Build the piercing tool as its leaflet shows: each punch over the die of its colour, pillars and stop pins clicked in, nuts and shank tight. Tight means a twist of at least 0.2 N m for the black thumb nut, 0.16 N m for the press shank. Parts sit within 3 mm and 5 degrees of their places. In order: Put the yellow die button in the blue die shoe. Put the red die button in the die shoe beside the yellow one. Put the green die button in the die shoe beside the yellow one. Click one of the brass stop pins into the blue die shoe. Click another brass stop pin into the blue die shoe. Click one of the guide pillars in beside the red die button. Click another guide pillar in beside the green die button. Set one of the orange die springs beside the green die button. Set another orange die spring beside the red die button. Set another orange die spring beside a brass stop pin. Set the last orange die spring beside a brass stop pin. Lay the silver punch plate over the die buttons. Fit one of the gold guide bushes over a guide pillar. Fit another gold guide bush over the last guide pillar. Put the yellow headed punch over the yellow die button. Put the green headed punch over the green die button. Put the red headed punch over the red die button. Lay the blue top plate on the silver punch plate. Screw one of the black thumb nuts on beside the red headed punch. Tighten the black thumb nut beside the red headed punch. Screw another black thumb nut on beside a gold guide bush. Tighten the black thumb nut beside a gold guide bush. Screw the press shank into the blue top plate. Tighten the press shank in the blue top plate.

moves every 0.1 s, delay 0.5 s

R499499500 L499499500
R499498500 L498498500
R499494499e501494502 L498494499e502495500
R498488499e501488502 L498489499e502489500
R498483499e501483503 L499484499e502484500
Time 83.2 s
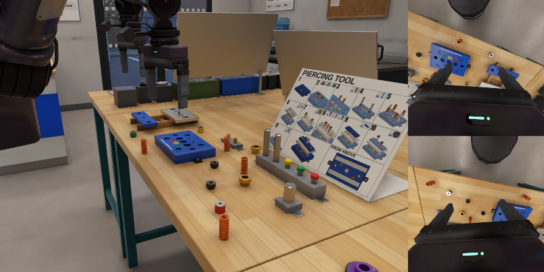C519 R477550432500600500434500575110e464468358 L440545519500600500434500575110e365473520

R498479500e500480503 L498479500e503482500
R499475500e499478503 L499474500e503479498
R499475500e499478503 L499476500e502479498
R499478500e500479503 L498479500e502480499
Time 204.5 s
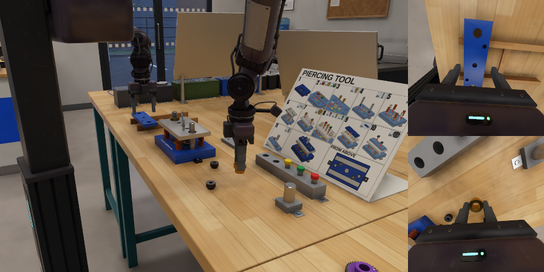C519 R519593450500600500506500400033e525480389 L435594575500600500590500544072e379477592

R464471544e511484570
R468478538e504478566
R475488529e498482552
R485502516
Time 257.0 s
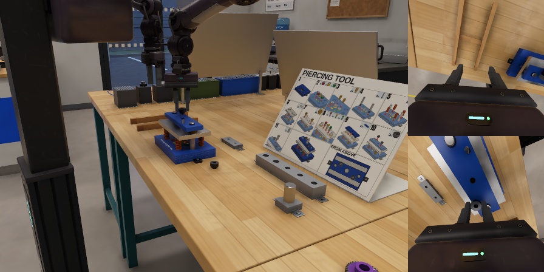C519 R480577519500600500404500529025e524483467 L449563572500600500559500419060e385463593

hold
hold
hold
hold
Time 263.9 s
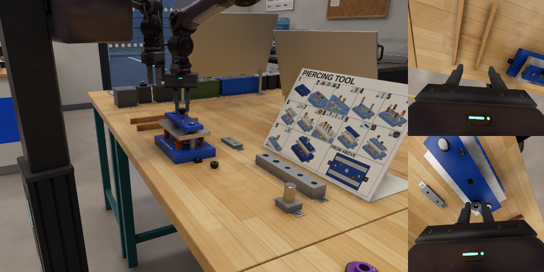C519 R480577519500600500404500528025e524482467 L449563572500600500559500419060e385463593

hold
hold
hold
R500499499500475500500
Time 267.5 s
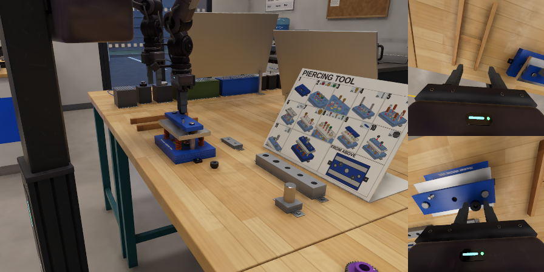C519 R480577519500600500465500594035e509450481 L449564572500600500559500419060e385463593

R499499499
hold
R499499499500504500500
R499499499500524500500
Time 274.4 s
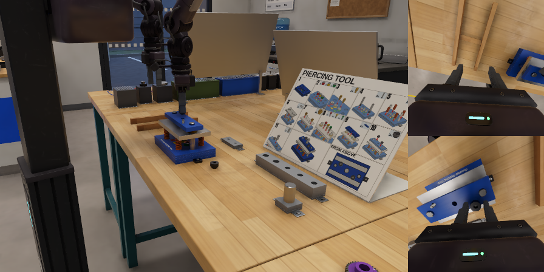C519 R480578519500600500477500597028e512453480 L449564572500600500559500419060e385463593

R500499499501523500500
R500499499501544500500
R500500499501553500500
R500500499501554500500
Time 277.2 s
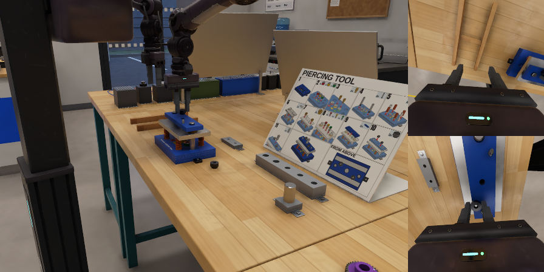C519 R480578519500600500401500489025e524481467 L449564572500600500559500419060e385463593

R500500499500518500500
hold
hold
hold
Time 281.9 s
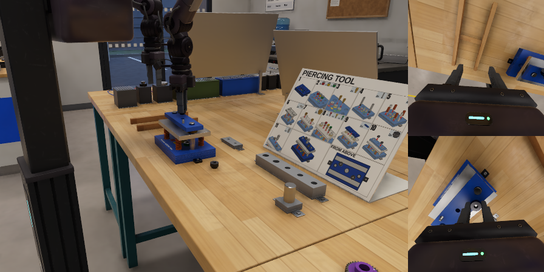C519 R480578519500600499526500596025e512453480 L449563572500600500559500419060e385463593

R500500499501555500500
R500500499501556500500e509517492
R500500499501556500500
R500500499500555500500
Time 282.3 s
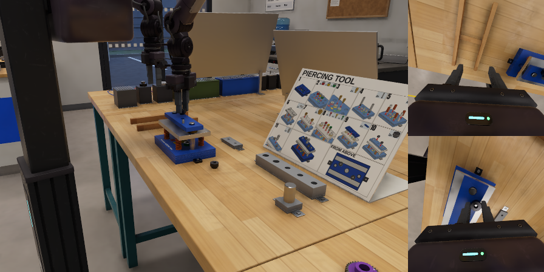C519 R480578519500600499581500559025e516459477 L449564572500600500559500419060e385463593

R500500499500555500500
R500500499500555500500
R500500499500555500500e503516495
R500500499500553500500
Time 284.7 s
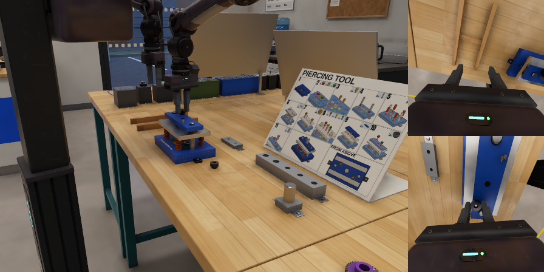C519 R480578519500600500424500436034e524481467 L449564572500600500559500419060e385463593

hold
R500500499501510500500
R500500499501529500500e500497501
R500500499500542500500
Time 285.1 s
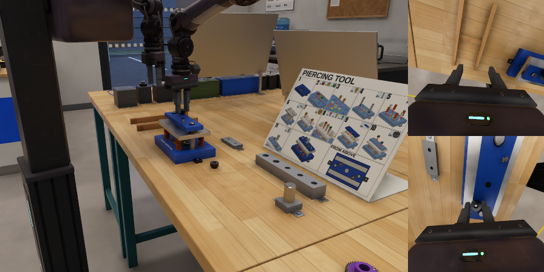C519 R480578519500600500423500436025e524482467 L449563572500600500559500419060e385463593

R500500499500546500500e499501501
R500500499500537500510e499494503
R500500498500519500509
hold
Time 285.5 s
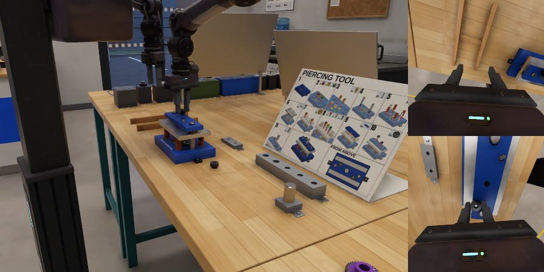C519 R480578519500600500409500460025e524481467 L449564572500600500559500419060e385463593

hold
hold
hold
hold
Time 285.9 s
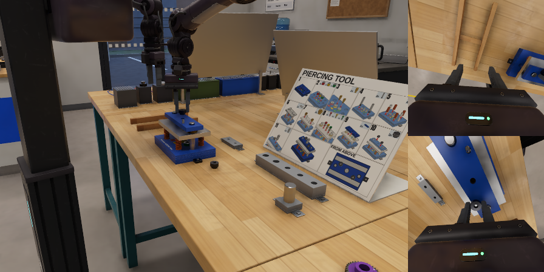C519 R480578519500600500400500500025e524480468 L449564572500600500559500419060e385463593

hold
hold
R500489499
R500480497500499500506e502483500
R503482491500493500500e505481495
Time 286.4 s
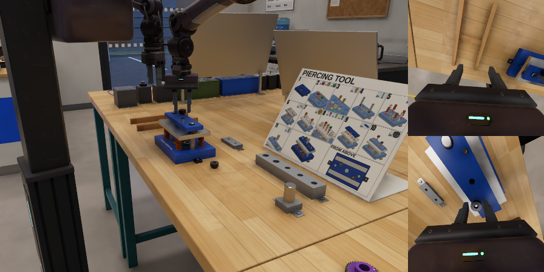C519 R480578519500600500400500501034e524480468 L449563572500600500559500419060e385463593

R507488485500485500500e507485490
R510493479500476500500
R512496476500469500500
R512498476500465500500
R511500477500463500500
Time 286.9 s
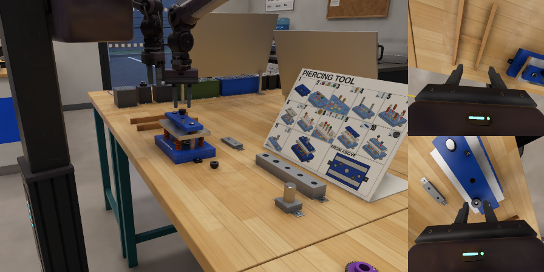C519 R481572517500600500400500493040e525475467 L449564572500600500559500419060e385463593

R510501479500463500500e506488485
R510501480500463500500e505487486
R509501480500463500500e505488485
R508501480500462500500e504490486
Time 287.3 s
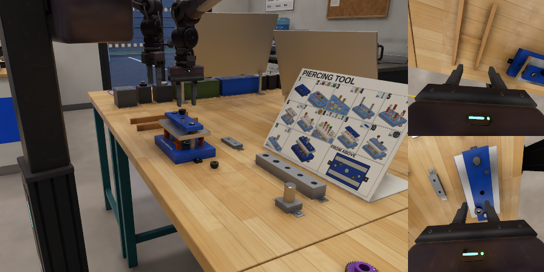C519 R486570509500600500411500454040e530470459 L449563572500600500559500419060e385463593

R509501481500462500500e503489487
R509502482500462500500
R508502482501462500500
R508503482501462500500
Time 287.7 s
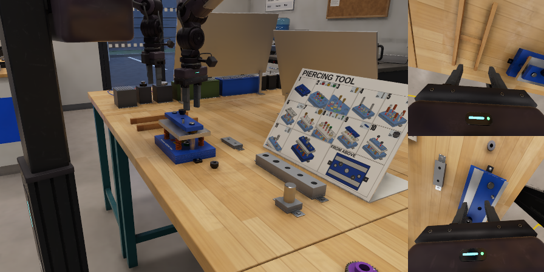C519 R490571500500600500450500413040e532465452 L449563572500600500559500419060e385463593

R508503482500463500500e504503482
R508503483500463499500e506513477
R508504482500462500500e505511476
R509505482500462500500e504510475
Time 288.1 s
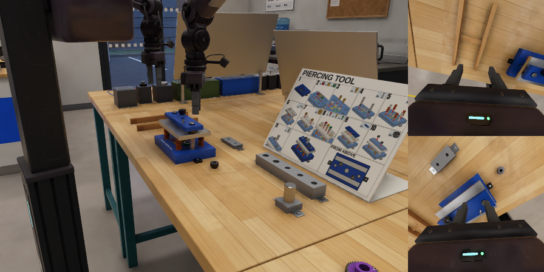C519 R494572492500600500506500400040e533460446 L449564572500600500559500419060e385463593

R509506482500462500500e502508479
R508507482500462500500e502512477
R508508483500463500500e501514474
R508510483500463499500e500513476 Le502500500
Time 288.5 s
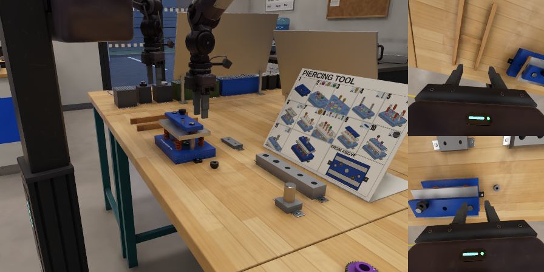C519 R497574485500600500559500419040e535463436 L449563572500600500559500419060e385463593

R508514482500462499500e499516477
R508516484500463500500e498514480
R506520486500465500500e497518483
R505523489500468500500e498517488
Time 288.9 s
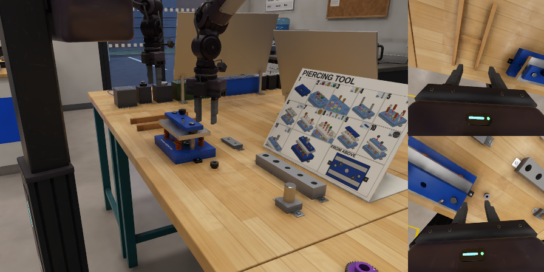C519 R501577478500600500593500464040e536468425 L449563572501600500559500419060e385463593

R503523492500476500500e498517492
R502523495501485500500e497517495
R501524496500493500500
R500523498
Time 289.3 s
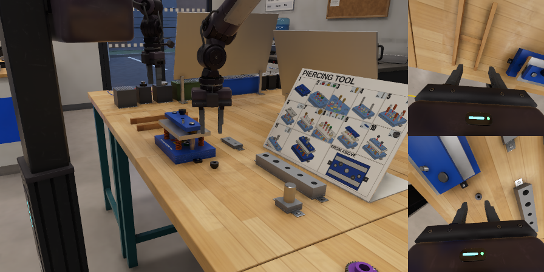C519 R505584471500600500598500519040e535475416 L449563572500600500559500419060e385463593

R499515499
hold
R499499499501500500500
hold
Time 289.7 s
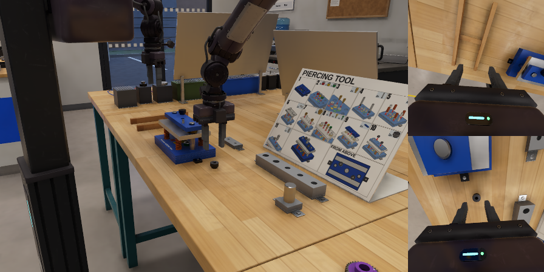C519 R506595469500600500590500543040e534482415 L449563572500600500559500419060e385463593

R500499499
hold
hold
hold
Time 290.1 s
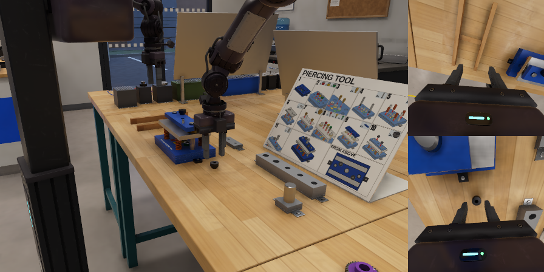C519 R506599469500600500590500544040e534484415 L449563572500600500559500419060e385463593

R499500500
hold
R499500500
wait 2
R499499499
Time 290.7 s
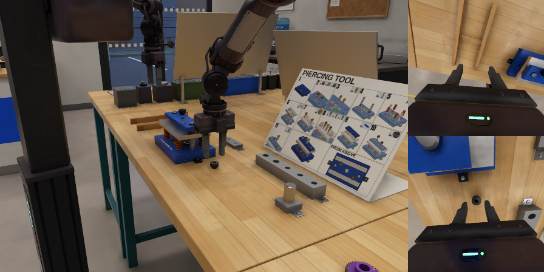C519 R506599469500600500590500544040e534484415 L449563572500600500559500419060e385463593

R500503499
R501509499
R501514499
R500515499
R499512499500499499470
R499505499
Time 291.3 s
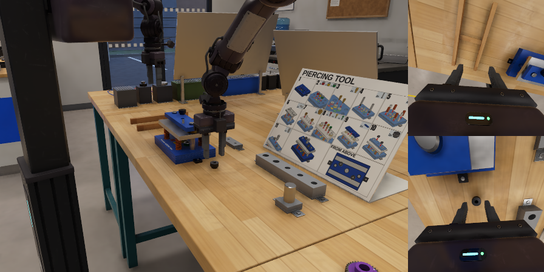C519 R506600469500600500590500544040e534485416 L449563572500600500559500419060e385463593

R499501498500500500500
hold
hold
hold
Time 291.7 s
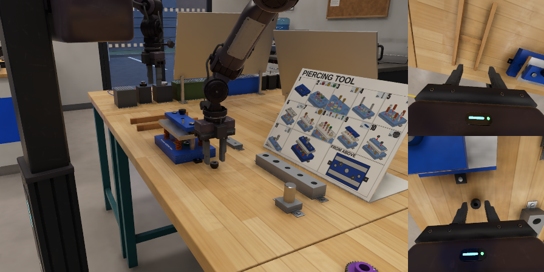C519 R507605469500600500590500544040e534488418 L449563572500600500559500419060e385463593

R500494500
R500485500500499500500
R498473500500496500500
R496460502500491500500
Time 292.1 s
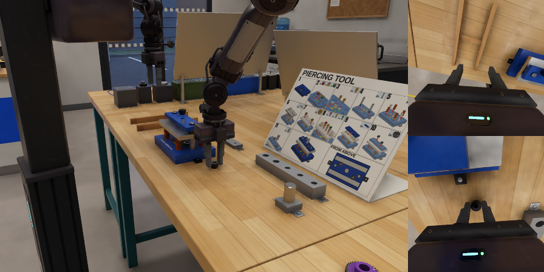C519 R506606469500600500590500544025e534488418 L449563572500600500559500419060e385463593

R491453507500486500500
R484451514500483500500
R476455521499481500500e506479530
R470461527499479500500e505481544
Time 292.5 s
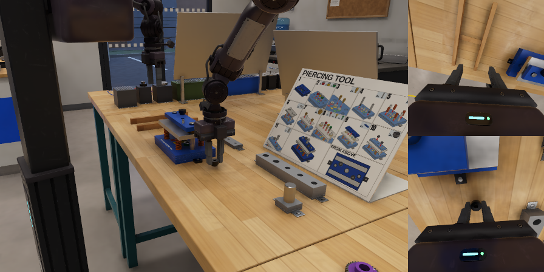C519 R506602469500600500589500545025e534485416 L449563572500600500559500419060e385463593

R467469531499481500500
R466476531500485500500
R469484527500490500500
R475493520500495500500
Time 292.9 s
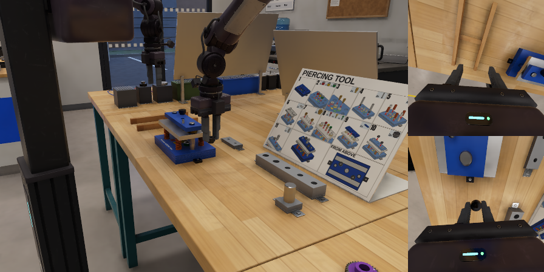C519 R502581473500600501577499564025e536475420 L449563572500600500559500419060e385463593

R484503513
R493512505
R498514500
hold
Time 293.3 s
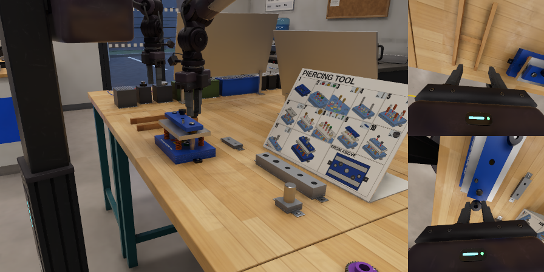C519 R488569487500600500558500581025e535471442 L449564572500600500559500419060e385463593

R500501499
hold
hold
hold
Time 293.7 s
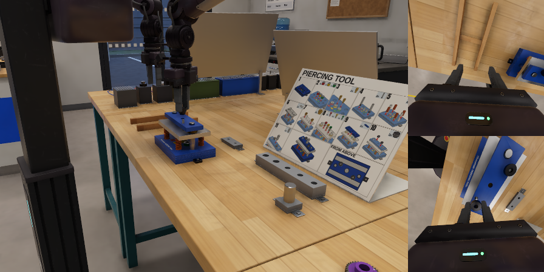C519 R482572492500600500556500583025e533474449 L449563572500600500559500419060e385463593

hold
hold
hold
hold
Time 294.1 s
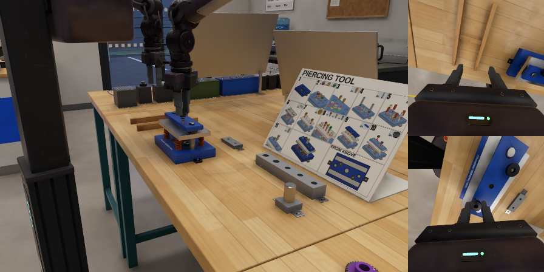C519 R482573492500600500556500583025e533475449 L449563572500600500559500419060e385463593

R500499498
hold
R500500498
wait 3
R500501499
R500504500
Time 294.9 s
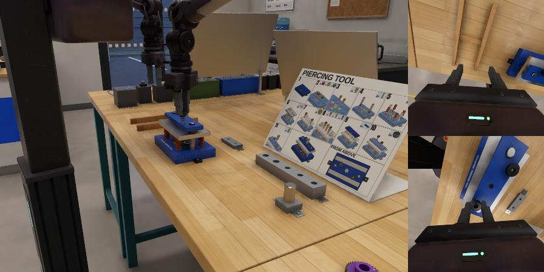C519 R482573492500600500556500583025e533474449 L449564572500600500559500419060e385463593

R500505500
R499505499
R500505498
R500505498
R500505499
R500505499
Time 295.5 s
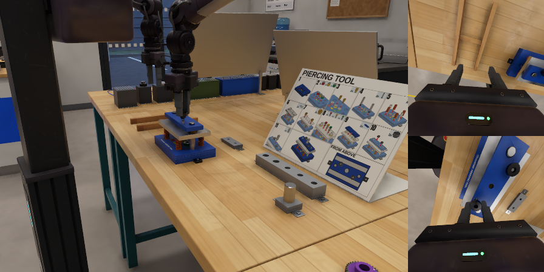C519 R482574493500600500556500583025e533475449 L449564572500600500559500419060e385463593

R499504499
R499499499
hold
hold
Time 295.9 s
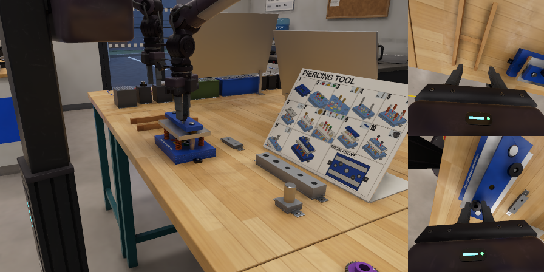C519 R482577492500600500556500583025e533477449 L449563572500600500559500419060e385463593

hold
hold
hold
R499500499500522500500
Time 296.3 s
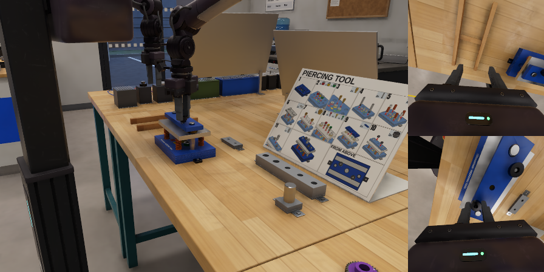C519 R482577492500600500556500583025e533477449 L449564572500600500559500419060e385463593

R499500499500546500500
R500500499501554500500
R500500499501552500500e501499498
R500500499501540500500
R500500499500526500500
